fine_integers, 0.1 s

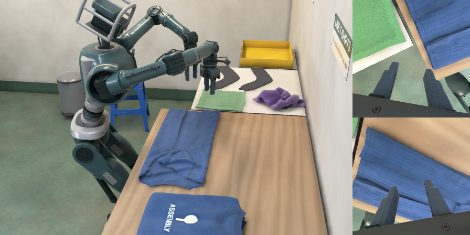R 502 -32 1002, -1 1 -100, 43 -90 -1, 42. L 427 187 982, 0 -1 -100, -77 -63 0, 42. Base. Camera 313 -1932 1836, 1 89 -46, 100 -3 -2
50187,-3200,100212,-30516,-6982,85,4222,42652,18660,98247,28341,-13431,119,4207,0,0,0

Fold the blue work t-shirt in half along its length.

50537,-930,98612,-30806,-5093,13,4222,41128,17912,97047,29034,-11645,151,4207,-15,-6,0
